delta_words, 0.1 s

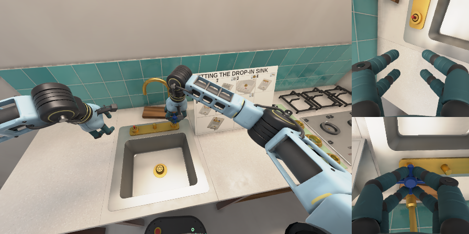R -4 451 400, -7 99 12, -98 -5 -17, 3, tips 19 -9 131, 19 10 131, -19 10 131, -19 -10 131. L -269 388 310, -5 89 45, 34 44 -83, 34, tips 18 25 131, 19 -25 131, -19 -25 131, -19 25 131. Base. Head -3 48. Camera 1443, 0 75 66, 100 0 0

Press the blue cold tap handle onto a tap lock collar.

R left 7 down 12 away 25 tipnear 7 tipright 4 close 3t500508496i500487494m500488494r500512494 L right 0 close 1t500499500i500500500m500500500r500500500
